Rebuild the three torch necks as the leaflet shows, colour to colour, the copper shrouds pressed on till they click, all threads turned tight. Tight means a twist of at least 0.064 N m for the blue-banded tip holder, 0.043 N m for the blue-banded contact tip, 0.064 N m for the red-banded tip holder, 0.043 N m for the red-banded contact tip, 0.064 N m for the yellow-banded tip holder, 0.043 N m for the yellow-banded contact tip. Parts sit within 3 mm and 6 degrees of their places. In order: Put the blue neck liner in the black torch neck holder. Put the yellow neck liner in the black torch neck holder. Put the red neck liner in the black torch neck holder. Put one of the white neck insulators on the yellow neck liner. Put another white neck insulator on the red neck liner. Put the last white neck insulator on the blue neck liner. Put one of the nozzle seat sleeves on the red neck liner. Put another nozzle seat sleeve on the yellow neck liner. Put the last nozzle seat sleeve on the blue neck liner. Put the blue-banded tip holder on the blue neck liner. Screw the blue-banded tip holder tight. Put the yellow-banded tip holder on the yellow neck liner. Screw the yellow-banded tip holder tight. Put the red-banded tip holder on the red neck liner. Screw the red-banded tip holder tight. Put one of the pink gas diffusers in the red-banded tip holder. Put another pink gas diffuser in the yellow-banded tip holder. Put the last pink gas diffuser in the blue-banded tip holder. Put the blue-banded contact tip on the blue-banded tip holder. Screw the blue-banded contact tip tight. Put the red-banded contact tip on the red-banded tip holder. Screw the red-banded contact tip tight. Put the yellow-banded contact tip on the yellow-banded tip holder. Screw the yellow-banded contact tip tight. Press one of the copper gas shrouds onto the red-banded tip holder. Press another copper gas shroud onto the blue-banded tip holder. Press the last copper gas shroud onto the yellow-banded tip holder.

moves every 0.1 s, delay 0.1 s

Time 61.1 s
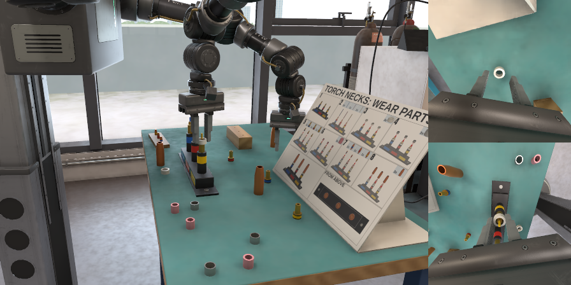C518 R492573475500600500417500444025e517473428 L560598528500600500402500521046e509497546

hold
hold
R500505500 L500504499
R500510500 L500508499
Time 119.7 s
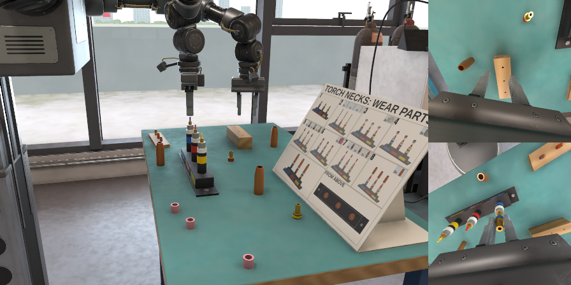C518 R482565518500600500495500600018e492458469 L530574555501600500400501510041e476478572

R499515499
R500513500
R500510500
R500507500
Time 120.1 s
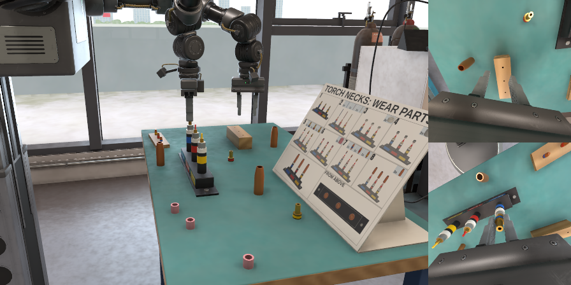C518 R481570518500600500495500600018e492463470 L530574555501600500400501510041e476478572

hold
hold
hold
R500502500500522500500e509519492
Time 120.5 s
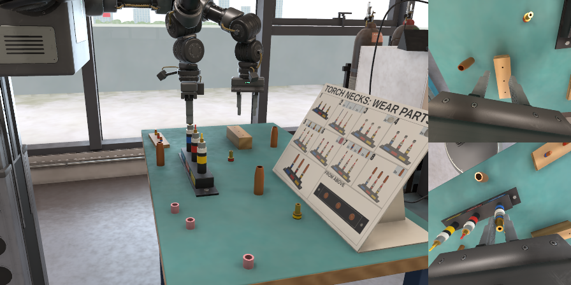C518 R481571518500600500495500600018e492463470 L530574555501600500400501510041e476478572

R500502500500544500500
R500502500500556500500
R500502499500558500500
R500502499500558500500
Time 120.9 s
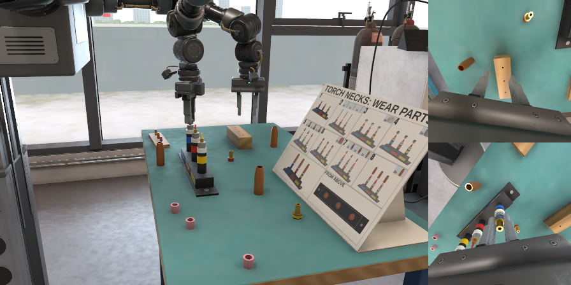C518 R481571518500600500549500587018e496471467 L530574555501600500400501510041e476478572

R499502499501558500500
R499502499501558500500e503512496
R499502499500559500500
R499502499500558500500
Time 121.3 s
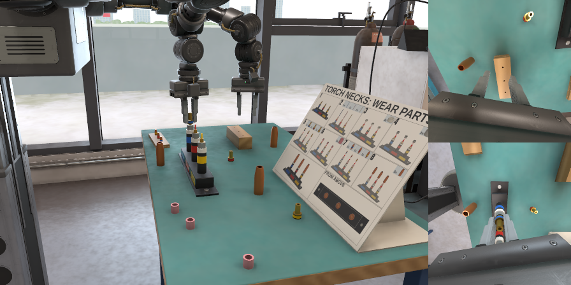C518 R482571518500600500596500527018e497476466 L530574555501600500400501510041e476478572

R499502498500559500500e502508498
R499502498500559501500e501500499
R498502498500558501500
R498502499500558500500e500501501
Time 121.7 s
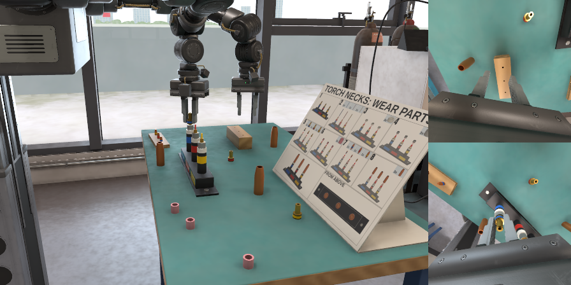C518 R482571518500600500587500451018e498478465 L530574555501600500400501510041e476478572

R498502499500559500500
R498502499500558500500e499499501
R498502499500558500500e500502500 Le500500500
R498502499500558501500e500498500
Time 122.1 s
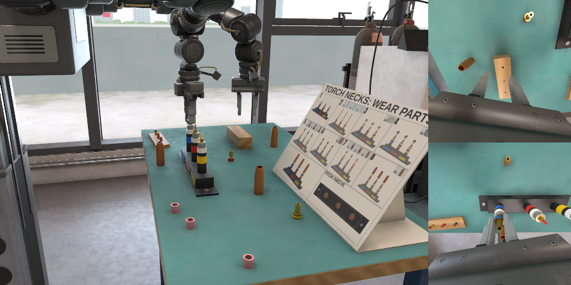C518 R482571518500600500526500404018e498478465 L530574555501600500400501510041e476478572

R498502499500558501500
R498502499500558500500e500500501
R498502500500559500500e500503501
R498502500501558500500e500500500 Le500500500
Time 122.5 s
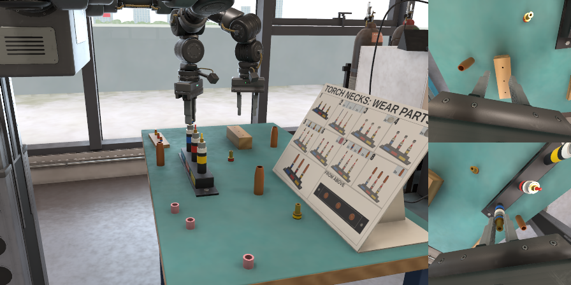C518 R482571518500600500450500413018e498478465 L530574555501600500400501510041e476478572

R498502500501558500500e501503499
R498502500501558501500e500500500 Le500498500
R498502500500559501500e500502500
R498502500500559501500e500501500 Le500500500
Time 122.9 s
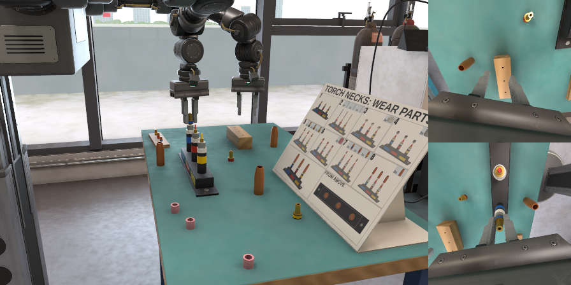C518 R482571518500600500404500473018e498478465 L530574555501600500400501510041e476478572

R498502500500559500500e500503501
R499502500501558500500
R499502500501555500500e502511497
R499502500501536501500
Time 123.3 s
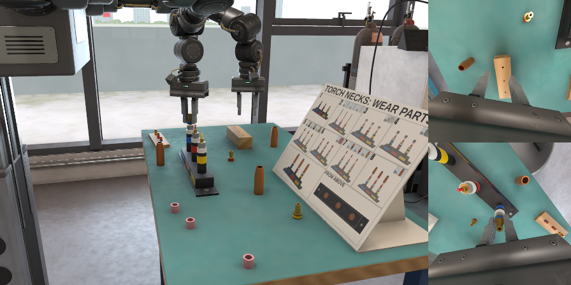C518 R481571518501600500413500550018e498480464 L530574555501600500400501510041e476478572

R499502500500516501500
hold
hold
R499502500500500500510
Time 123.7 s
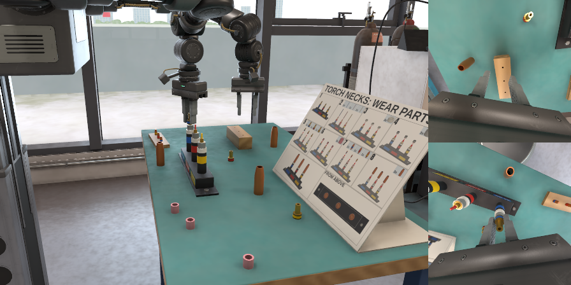C518 R481571518500600500427500568018e498481464 L530574555501600500400501510041e476478572

hold
hold
hold
R500500500500497500500
R500500500500478500500
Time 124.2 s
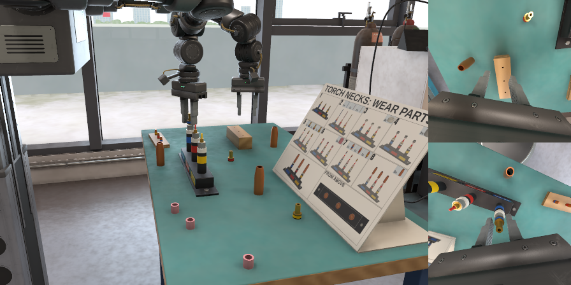C518 R481572518500600500426500568028e498481464 L530574555501600500400501510041e476478572

R500500500500457500500
R500500500500444500500
R500499500500440500500e497482504
R500499500499440500500
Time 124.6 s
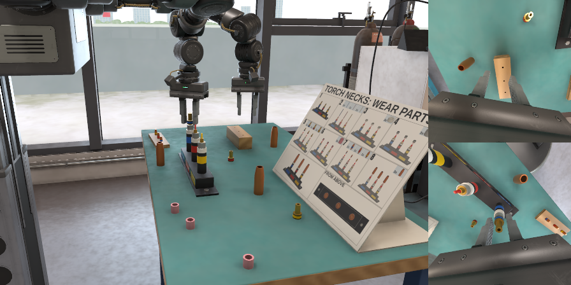C518 R481572518500600501401500517028e497477465 L530574555501600500400501510041e476478572

R500499500499440500500
R500499500500440500500
R500500499500441500500e495483505
R500500500500440500500e495486505
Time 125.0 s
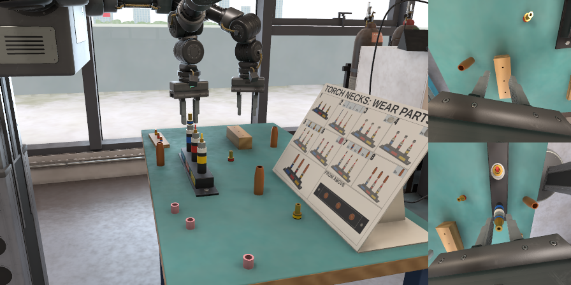C518 R481572518500600500420500439028e495470467 L530574555501600500400501510041e476478572

R499500500500441500500e497493503
R500499500500441500500e500501500
R501499500500441500500
R501500500500441500500e500501500
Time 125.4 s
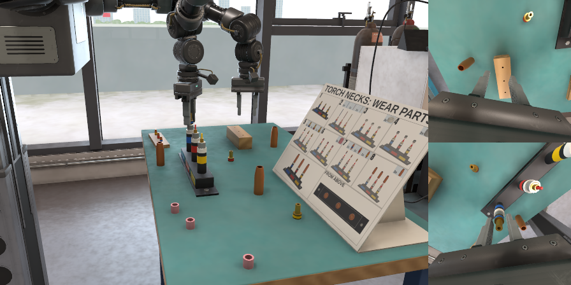C518 R481572518500600500489500401028e495468468 L530574555501600500400501510041e476478572

R500500500499440500500e500499500
R499500500500440500500e501502499
R500500500500441500500e501501499
R500500499500441500500e500501500
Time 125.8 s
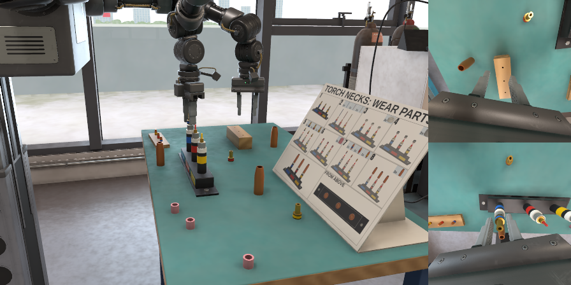C518 R481572518500600500565500424028e495468468 L530574555501600500400501510041e476478572

R500500499500440500500e500501500
R500500500500440500500e499498501
R500499500500440500500e500500500
R500499500500441500500e500500500
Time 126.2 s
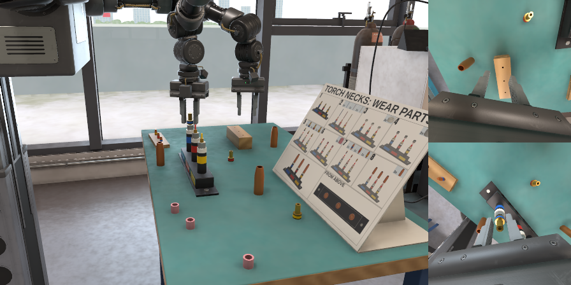C518 R482572518500600500600500495028e495468468 L530574555501600500400501510041e476478572

R500500500500441500500e500501500
R500500500500441500500e501502499
R500500500500440500500e500500500
R500500500500440500500e500500500
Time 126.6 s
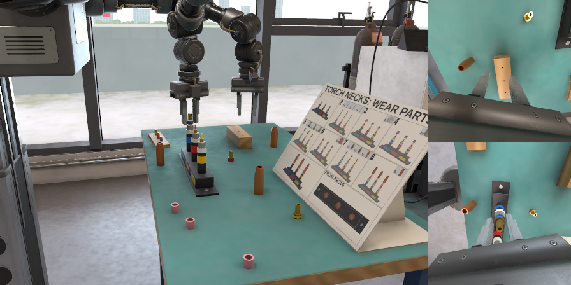C518 R481572518500600500573500569028e495468468 L530574555501600500400501510041e476478572

R500500500500440500500e498496502
R500499500500440500500
R500499500500444500500
R500499500500463500500
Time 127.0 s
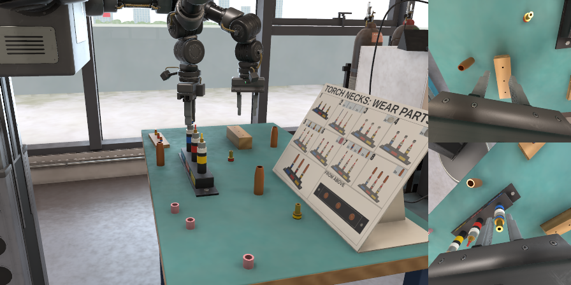C518 R482572518500600500500500600028e493465469 L530574555501600500400501510041e476478572

hold
hold
R500500500500500500500
hold
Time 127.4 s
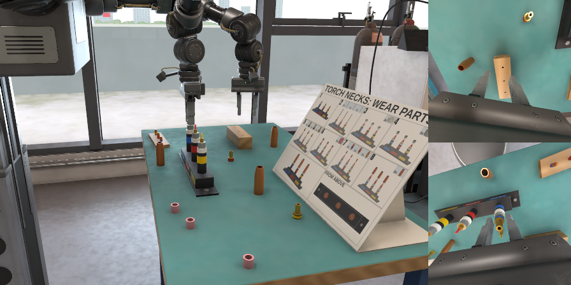C518 R482571518500600500477500597028e493464470 L530574555501600500400501510041e476478572

hold
R499500500500500500485
hold
hold
hold
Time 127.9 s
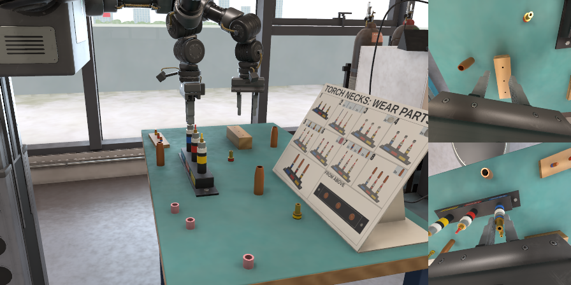C518 R482571518500600500477500597019e493464470 L530574555501600500400501510041e476478572

R500500500500512500500
R500500500500534500500
R500500500500552500500
R500500500500559500500
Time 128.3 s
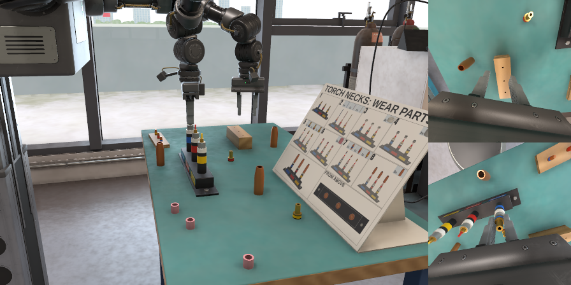C518 R482571518500600500505500600019e494467468 L530574555501600500400501510041e476478572

R500500500500560500500
R500500500500559500500
R500500500500560499500
R500500500500560499500
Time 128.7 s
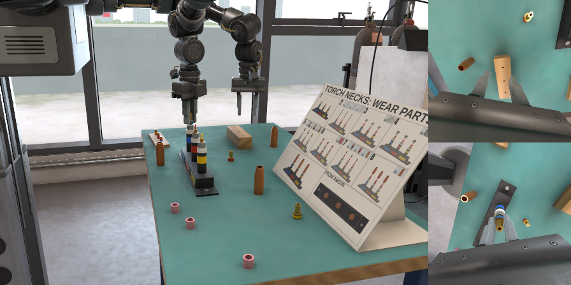C518 R482572518500600500576500565019e496474466 L530574555501600500400501510041e476478572

R500500500501560500500
R500500500501559500500e503510497 Le499500500
R500500500500559500500e501506499 Le500500500
R500501500500559500500e500501500
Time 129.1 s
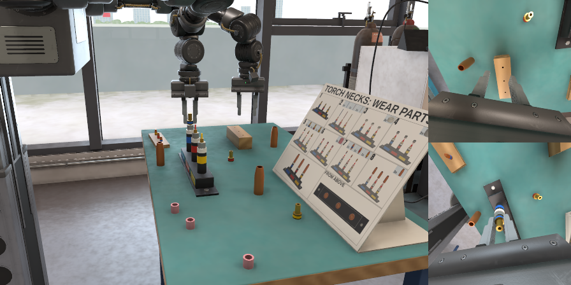C518 R482572518500600500599500490019e498478465 L530574555501600500400501510041e476478572

R500501500500561499500e500501500 Le501500500
R500501500500560499500e500498502
R500501500500560500500
R500501500500559500500e500499500 Le501499500
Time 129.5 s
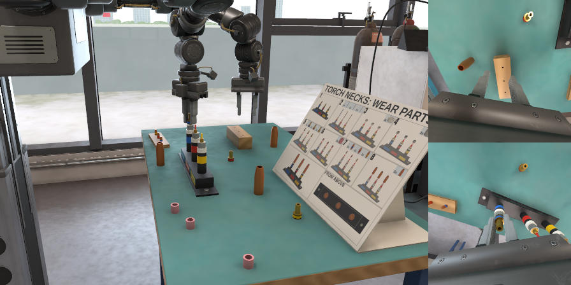C518 R482572518500600500560500420019e498478465 L530574555501600500400501510041e476478572

R500501500500560500500e500500500 Le500500500
R500501500500560500500e500497501
R500501500500560500500 Le500502501
R500501500500560500500e500500500
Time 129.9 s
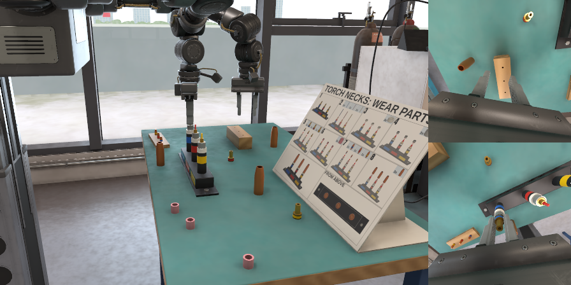C518 R482572518499600500483500401019e498478465 L530573555501600500400501510041e476477572

R500501500500560500500e500500500
R500501500500560499500e500497502
R500501500500560499500e500503500
R500501500500560500500e500500500
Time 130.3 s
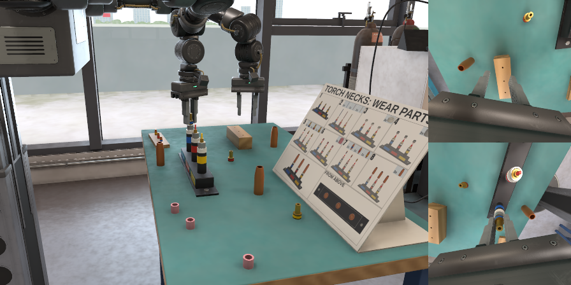C518 R482572518500600500417500444019e498478465 L530574555501600500400501510041e476478572

R500501500501560500500e501502499 Le500500500
R500501500501560500500e501499499
R500501500500560500500e500502500
R500501500500560500500
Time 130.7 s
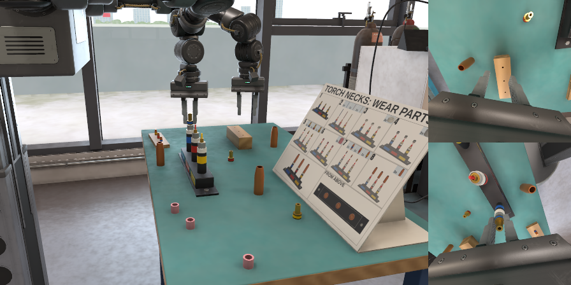C518 R482572518500600500403500523019e498478465 L530574555501600500400501510041e476478572

R500501500500548500500
R500501500500526500500
R500501500500508500500
hold
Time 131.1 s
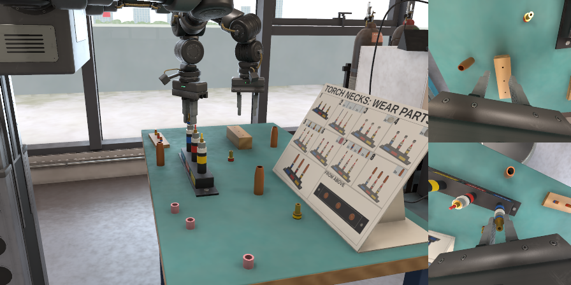C518 R482572518500600500428500569019e498481464 L530574555501600500400501510041e476478572

hold
R500501500500500500510
hold
hold
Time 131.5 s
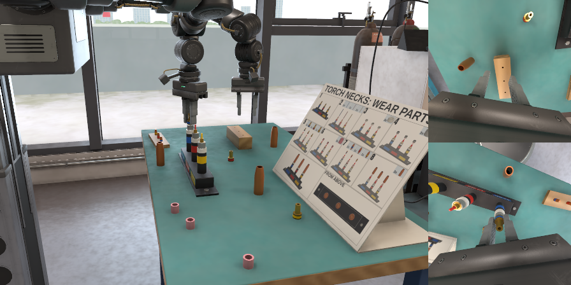C518 R482572518500600500428500570028e498482464 L530574555501600500400501510041e476478572

R500500500500499500500
R500499500500495500500
R499499500500477500500
R499499500500456500500e499487503
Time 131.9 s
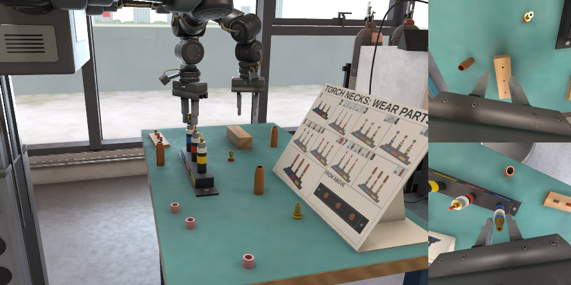C518 R482572518500600500421500561029e498481464 L530574555501600500400501510041e476478572

R500500500500444500500
R500500500500441500500e496482505
R500499500500441500500
R500499500500440500500
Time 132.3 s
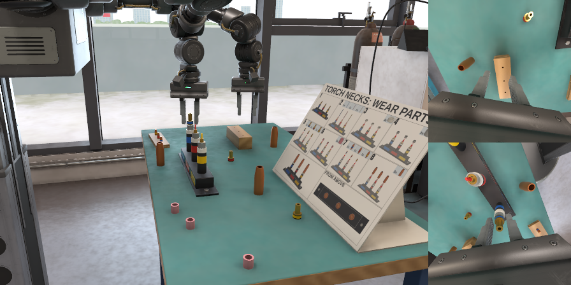C518 R482572518500600500401500488029e497474466 L530574555501600500400501510041e476478572

R500499500500440500500
R500500500500440500500e494482506
R500500500499440500500e496491505
R500500500499440500500
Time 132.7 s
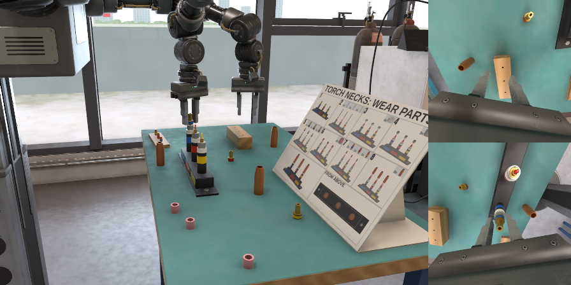C518 R482572518500600500441500419029e495469468 L530574555501600500400501510041e476478572

R499500499500440500500e500500500
R500500499500441500500e501499498
R500500499500441500500e500501500
R500500500500440500500e500500500
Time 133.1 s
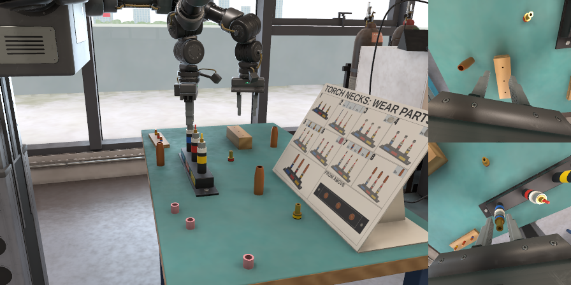C518 R482572518500600500518500402029e495469468 L530574555501600500400501510041e476478572

R500500500500440500500e500500500
R500500500500440500500e501503499
R500499500500440500500
R500500500500440500500e500500500
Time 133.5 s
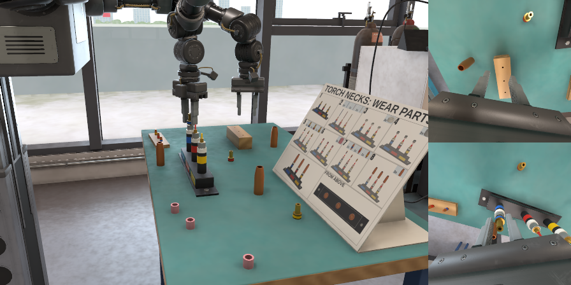C518 R482572518500600500584500446029e495468468 L530574555501600500400501510041e476478572

R500500500500440500500e500500500
R500500500500441500500e501502499
R500500499499440500500e501501499
R499500499499440500500e500500500
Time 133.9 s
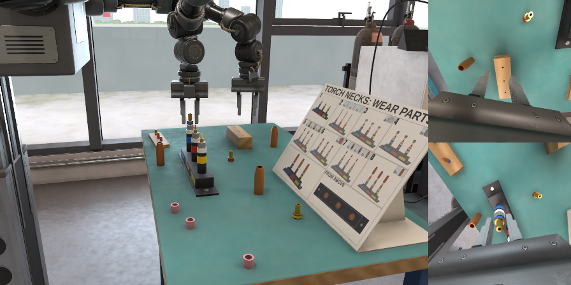C518 R482572518500600500597500524029e495469468 L530574555501600500400501510041e476478572

R500500500500441500500e501502499
R500499500500441500500
R500500500500440500500e500500500
R500500500500440500500
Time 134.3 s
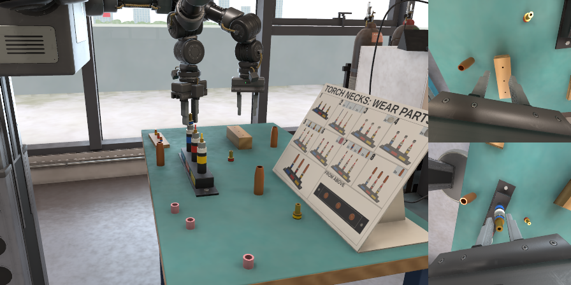C518 R482572518500600500549500587029e494468468 L530574555501600500400501510041e476478572

R500500501500440500500
R500499500500444500500
R499499500500463500500
R499500500500484500500
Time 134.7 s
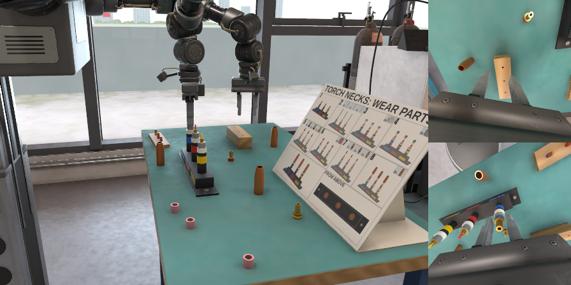C518 R482572518500600500481500598029e493464470 L530574555501600500400501510041e476478572

R500500500
hold
hold
R500500500500500500484
